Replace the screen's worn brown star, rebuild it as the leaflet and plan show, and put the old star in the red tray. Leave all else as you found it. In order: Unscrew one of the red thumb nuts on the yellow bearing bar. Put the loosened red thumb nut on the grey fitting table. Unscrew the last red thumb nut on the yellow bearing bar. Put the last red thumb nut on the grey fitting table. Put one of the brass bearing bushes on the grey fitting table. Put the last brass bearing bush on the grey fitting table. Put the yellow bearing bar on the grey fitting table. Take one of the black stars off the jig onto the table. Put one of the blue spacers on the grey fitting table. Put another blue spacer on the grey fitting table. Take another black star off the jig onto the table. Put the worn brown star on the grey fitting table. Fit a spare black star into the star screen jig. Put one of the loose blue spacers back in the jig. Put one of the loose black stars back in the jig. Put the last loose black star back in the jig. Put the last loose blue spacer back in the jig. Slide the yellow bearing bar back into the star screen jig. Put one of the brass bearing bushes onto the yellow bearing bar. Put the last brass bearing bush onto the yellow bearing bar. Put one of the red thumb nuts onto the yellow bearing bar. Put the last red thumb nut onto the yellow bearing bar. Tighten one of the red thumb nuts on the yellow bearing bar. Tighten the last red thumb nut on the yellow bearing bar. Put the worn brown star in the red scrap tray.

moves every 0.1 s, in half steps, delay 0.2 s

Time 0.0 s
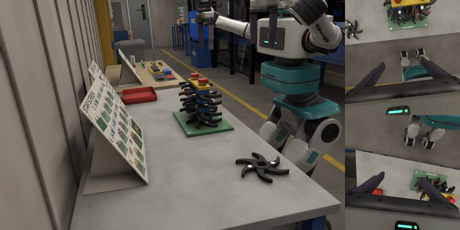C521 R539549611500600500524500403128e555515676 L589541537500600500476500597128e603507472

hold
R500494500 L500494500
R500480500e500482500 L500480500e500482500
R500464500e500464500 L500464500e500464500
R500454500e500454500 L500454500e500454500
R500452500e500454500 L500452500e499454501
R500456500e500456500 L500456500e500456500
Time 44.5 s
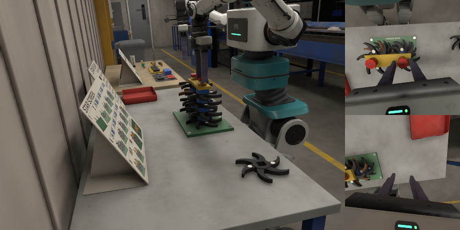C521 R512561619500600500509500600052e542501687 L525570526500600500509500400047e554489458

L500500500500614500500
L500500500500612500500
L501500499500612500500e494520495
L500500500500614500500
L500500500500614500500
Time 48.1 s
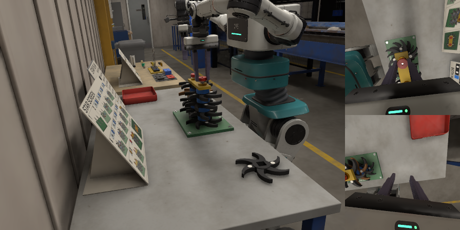C521 R512561619500600500509500600052e542501687 L525570526500600500408500462034e552496456

L496500502500384500500
L496500502500382500500
L496500502500382500500e512472508
L496500502500382500500
L497500500500382500500
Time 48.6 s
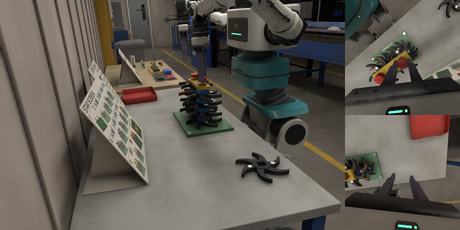C521 R512561619500600500509500600052e542501687 L526570526500600500493500400034e554489458

L497500500501384501500e515468513
L497500500501384501500
L497498500499390501500
L499496499499432501500
L499492499500476500500
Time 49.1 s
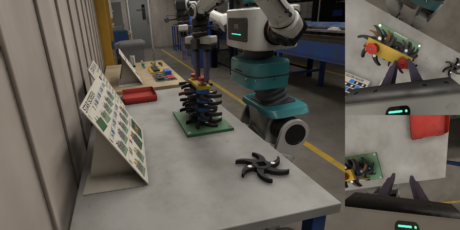C521 R512561619500600500509500600052e542501687 L525570526500600500590500457034e558481462

hold
hold
hold
L499488499
L499476499
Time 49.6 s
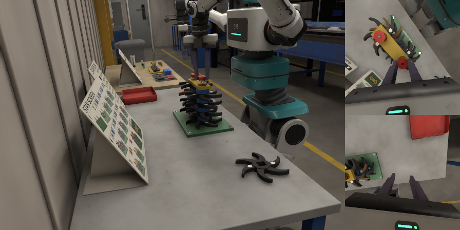C521 R512561619500600500509500600052e542501687 L525569526500600500594500466034e559480462

L499474499
L500478500
hold
L500496500
hold
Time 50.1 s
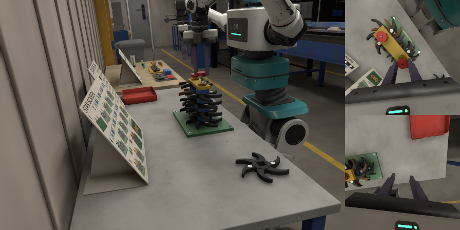C521 R512561619500600500509500600052e542501687 L525564526500600500594500466034e560478462

hold
hold
R503500476 L510500477500502500500
R507500447500502500500 L520500448500506500500
R510500417500504500500 L531500420500510500500
R511500400500504500500e449436422 L538500403500510500500
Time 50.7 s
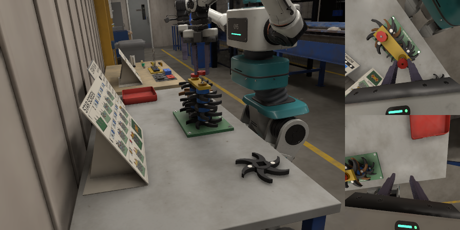C521 R512562616500600500509500600052e539497684 L527564523500600500594500465034e564480457

R512500393500504500500e450436409 L541500397499510499500
R512500393500506500500e452446404 L541500397499512499500e590548433
R512502393497506500500e458458400 L541502397499512499500
R512502393497504500500e465466399 L539500396497512500500
R514502392497504500500e469474394 L539500396497512500500
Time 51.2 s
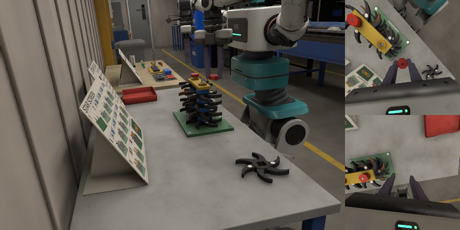C521 R515562589500600501513499599052e525482658 L537564497500600501590501456034e588493437

R512504393497504500500e474480397 L539500396499512499500
R512508403497506500500 L541500397497512497500
R510508417 L539500396497512497500
R505510440 L539498396497512500500
R502510464499502499500 L540500399497510500500
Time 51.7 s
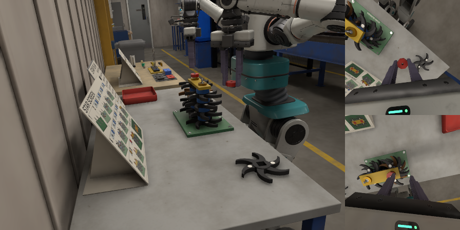C521 R519563559500600501518499598052e519477631 L549564466500600501583501445034e611518429

R501506484 L531500420497508497500
Re499502499 L522500442497506497500e529514507
R500500500499500501500 L517500451496506499500e527500506
R500500500 L520502451499506499500e530498505
L522504442500506500500e537502509
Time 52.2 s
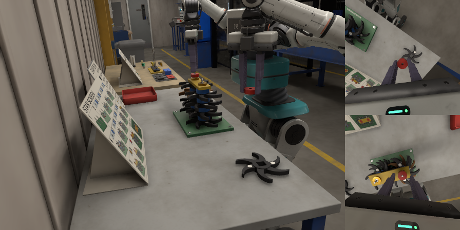C521 R519565554500600500519500598052e518478626 L556564448500600501579501439034e622530430

L530514422499510501500e539506513
L536522406497512500500e552502517
L538534403499514499500e549490517
L536544406497516500500e543484517
L533556412497516500500e539484516
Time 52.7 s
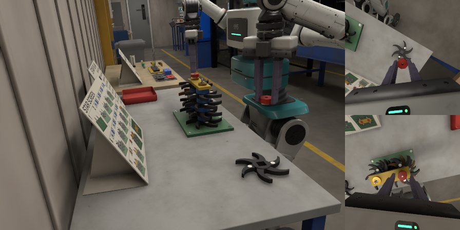C521 R519565554500600500519500598052e518478627 L564568427500600501573501432034e634529434

L530568422499516501500
L525582433499516501500
L520594445497516500500
L515602460497514500500
L508604473499514501500e499504501
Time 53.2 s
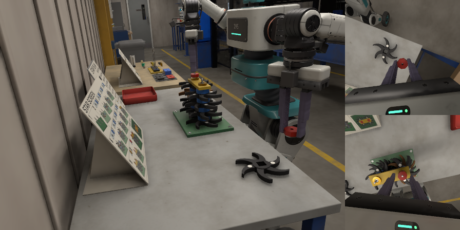C521 R519565554500600500519500598052e518478627 L572586406500600501562500422034e640527437

L505604483499514501500e490508496
L502596491499510501500e487504494
L500578497e488500495
L499558501499502501500
L499538501
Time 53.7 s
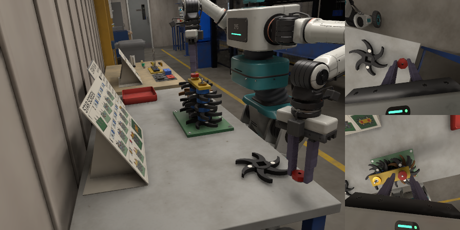C521 R519565554500600500519500598052e518478627 L574613400501600500553500415034e637527436

L500522500
hold
L500502500
hold
hold
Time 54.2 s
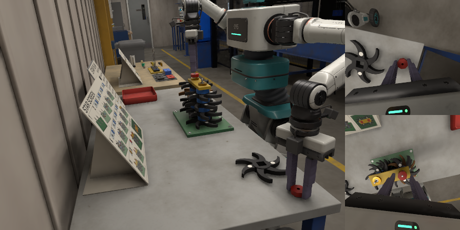C521 R519565554500600500519500598052e518478627 L574620400500600500552500415034e636527435

R500516500
R501532499
R501536499
R500530500500500500460 L500504500500500500518
R499516501500500500460
R500504500500500500460
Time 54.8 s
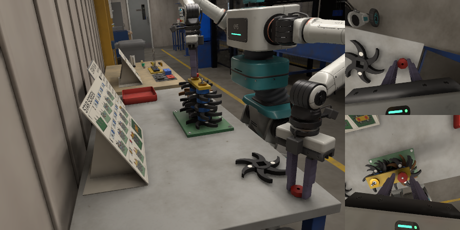C521 R520572554500600500519500598052e516480625 L574620400500600500552500415034e636527435

hold
R501500499500500500460
R501500501500500500490 L499500501
R500500500500492500490 L499496501
R500500500500454500490 L500486500
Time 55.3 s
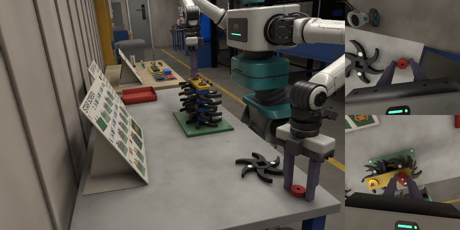C521 R520572554500600500519500598034e516480625 L574621400500600500552500415052e636527435

R500500500500412500500 L500474500
R501500501500392500500e482528505 L500460500
R501500501500388500500 L500454500
R501500501500388500500 L501462501
R501500501500388500500 L500476500
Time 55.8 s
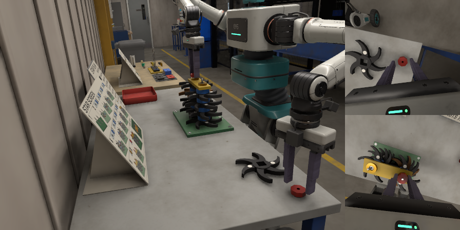C521 R520572554500600500446500584034e512486627 L574613400500600499552500415052e638527436

R500500500500388500500 L500488500
R500500500500388500500e489524501
R500500500500388500500
R501500501500388500500
R501500501500388500500
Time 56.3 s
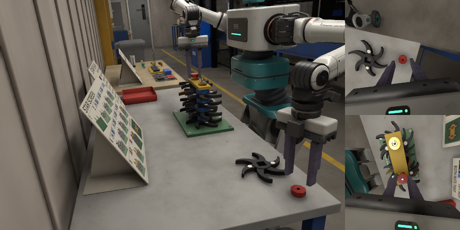C521 R520572554500600500400500495034e508494628 L574609400500600500552500415052e639526436

R500500500500388500500
R500500500500388500500e493520499
R500500500500390500500
R500500500500390500500
R500500500500388500500
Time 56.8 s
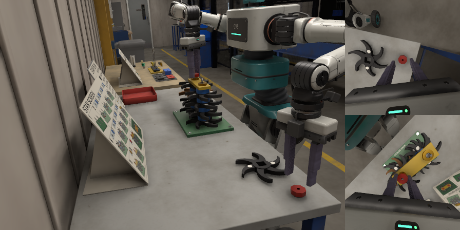C521 R520572554500600500455500411034e506501628 L574610400500600500552500415052e639526436

R500500500500388500500
R500500500500388500500e496516499
R500500500500388500500
R500500500500388500500
R500500500500388500500
